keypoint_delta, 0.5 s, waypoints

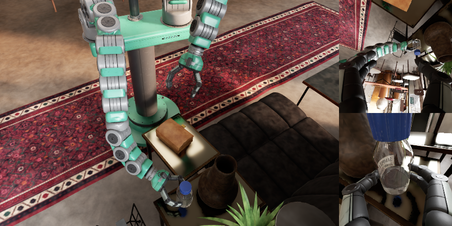R 56 973 385, 83 31 -47, -50 0 -87, 61, tips 0 -41 145, 12 37 146, -12 38 146. L 47 642 685, -33 85 -41, 87 11 -47, 86, tips 0 53 146, 12 -51 147, -12 -51 147. Camera 1511, 0 75 66, 100 0 0

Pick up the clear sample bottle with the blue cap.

R468433554498499517528499535t500530493i500477495m500476495 L461532444505504502535534559t500500500i500500500m500500500
